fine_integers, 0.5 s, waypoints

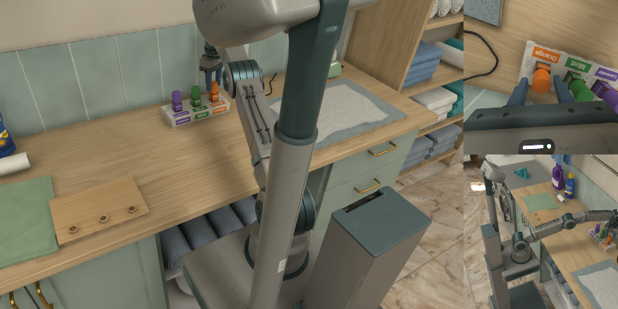R 742 -187 106, 0 0 -100, -38 92 0, 45. Base. Camera -323 397 778, 64 -41 -64, -51 -86 4
74185,-18723,10576,-6109,30784,-63,4534,0,0,0

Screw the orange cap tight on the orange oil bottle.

74128,-18715,12911,-6217,30597,-135,6034,-12,0,-7
